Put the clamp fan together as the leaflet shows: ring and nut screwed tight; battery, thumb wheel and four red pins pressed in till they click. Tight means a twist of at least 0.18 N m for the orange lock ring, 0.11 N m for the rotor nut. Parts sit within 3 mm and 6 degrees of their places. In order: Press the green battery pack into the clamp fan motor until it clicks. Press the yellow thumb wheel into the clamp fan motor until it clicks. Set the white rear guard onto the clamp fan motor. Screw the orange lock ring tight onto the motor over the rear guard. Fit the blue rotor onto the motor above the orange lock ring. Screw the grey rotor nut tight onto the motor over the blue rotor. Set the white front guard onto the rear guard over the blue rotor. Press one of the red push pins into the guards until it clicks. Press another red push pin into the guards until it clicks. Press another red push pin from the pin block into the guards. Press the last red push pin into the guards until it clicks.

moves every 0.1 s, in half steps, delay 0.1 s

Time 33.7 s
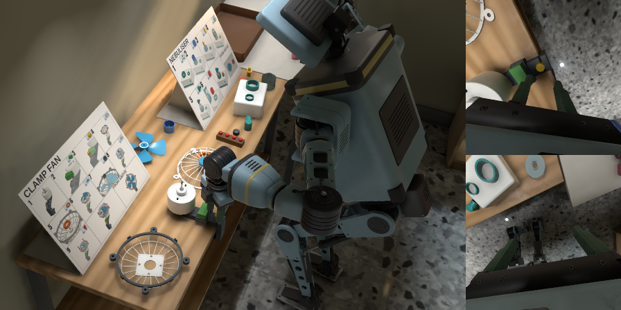C543 R595771679500600500551500586110e627751740 L511810511500600500558500419043e575748467

L473494447500462500500
L473494447500462500500
L473494447500462500500e500504500
L474494445498462501500e498504501
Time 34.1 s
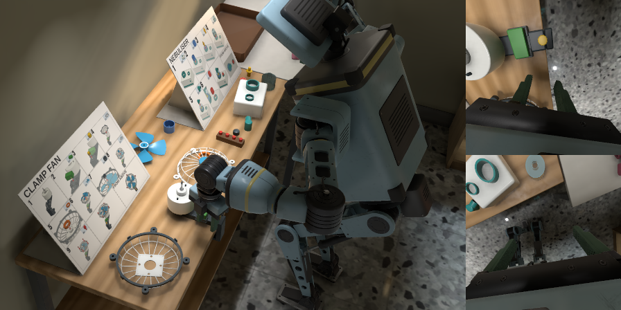C543 R595772679500600500551500586110e627751740 L505808500500600501579500439043e576747467

L474494445498462501500e494504500
L472494446500462500500
L473494447500462500500
L473496447500462500500
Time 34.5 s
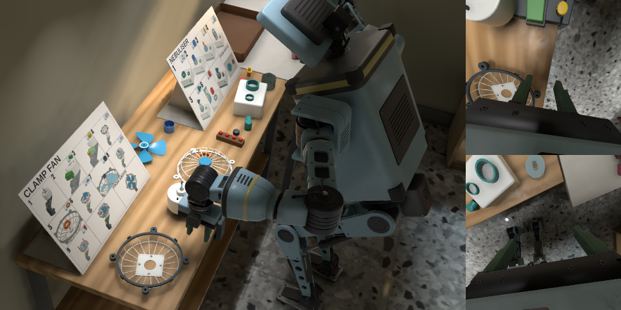C543 R595772679500600500551500586110e627750740 L500807488500600500593500464043e574747467

L473496449498462501500
L476498453498464501500
L480502460500466500500e488506501
L487508475500474500500
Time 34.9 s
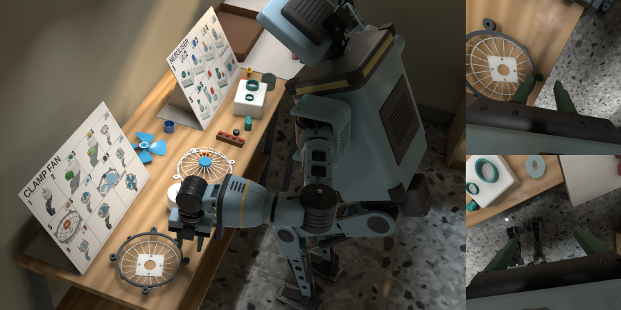C543 R595772679500600500551500586110e627751740 L494806478500600500600500491043e571747468

L495514489498482501500
L499510496
L499504498500498500500
hold
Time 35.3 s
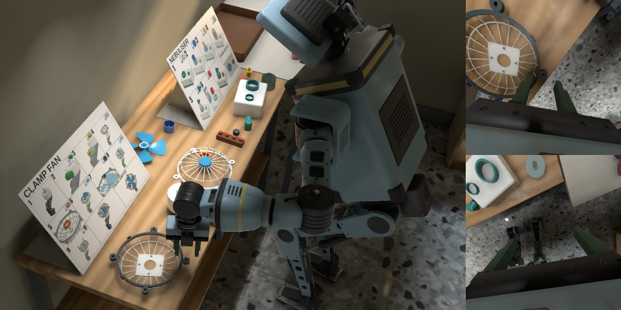C543 R595771679500600500551500586110e627751740 L494808477500600500600500499043e570748468

hold
L499512502
L497526503
L495534504
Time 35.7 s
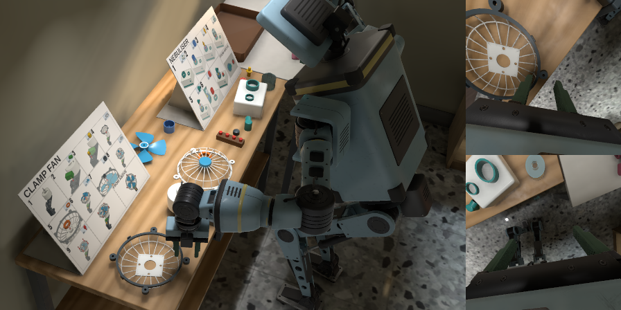C543 R595771679500600500551500586110e627751740 L493811477500600500600500499043e569748468

L496534501
L500530500
L502524499
L500514500
